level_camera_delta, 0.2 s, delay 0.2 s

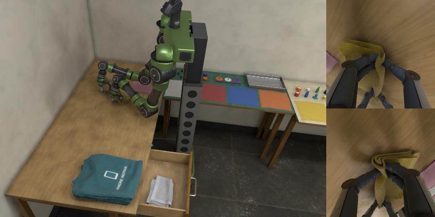R -393 1326 1737, 33 94 7, 68 -29 68, 4, tips 0 -9 141, 12 13 145, -12 13 145. L -301 1327 1620, 11 94 32, -75 29 -60, 5, tips 0 10 142, 12 -12 145, -12 -13 145. Base. Camera 2113, 3 65 76, 100 -5 0

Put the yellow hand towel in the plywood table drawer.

R501464501500500500496t500515493i500484494m500484494 L500464500500500500495t500484492i500514494m500515494 B500500500
